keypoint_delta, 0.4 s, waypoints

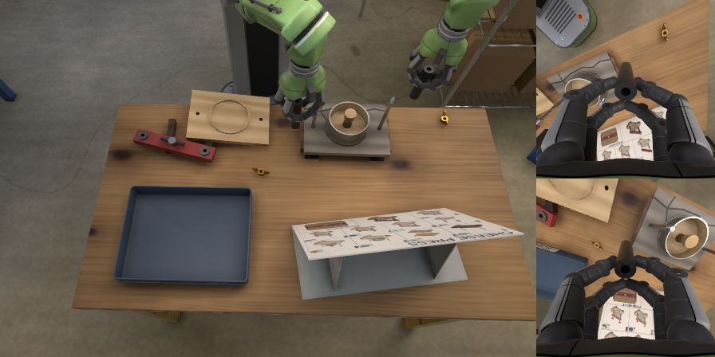R 61 731 515, 0 100 0, 94 0 34, 18, tips 19 -17 146, 18 17 146, -18 5 142, -18 -6 142. L 371 734 606, -1 100 0, 90 1 -43, 18, tips 18 17 146, 18 -17 146, -18 -6 142, -18 5 142. Base. Camera 1790, -2 91 42, 100 2 0

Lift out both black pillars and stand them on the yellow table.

R478588480513499503486500493t500517493i500475489m500488494r500512494 L526587515488499506515500493t500483493i500523491m500511494r500490494 B500500500
